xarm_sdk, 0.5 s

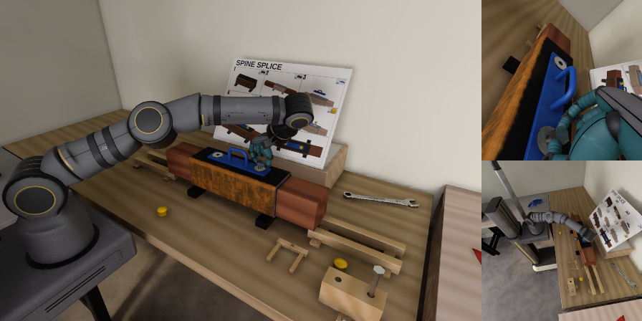R 488 -271 961, 1 3 -100, 35 94 3, 6, tips 15 25 91, 16 50 91, 5 38 53. Base. Camera -93 -613 1348, 72 50 -48, 57 -82 -2
arm.set_servo_cartesian([487.6, -271.3, 961.4, 178.4, 0.0, 159.7])
arm.set_gripper_position(62)
arm.move_thumb(15.1, 25.1, 90.7)
arm.move_index(16.2, 49.6, 91.4)
arm.move_middle(5.3, 37.6, 52.8)
base.move(0.0, 0.0, 0.0)

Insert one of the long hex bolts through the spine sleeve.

arm.set_servo_cartesian([486.3, -272.4, 952.7, 180.0, -0.1, 134.7])
arm.set_gripper_position(0)
arm.move_thumb(16.0, 31.8, 88.7)
arm.move_index(17.1, 42.2, 87.4)
arm.move_middle(5.3, 37.1, 53.1)
base.move(0.0, 0.1, 0.0)
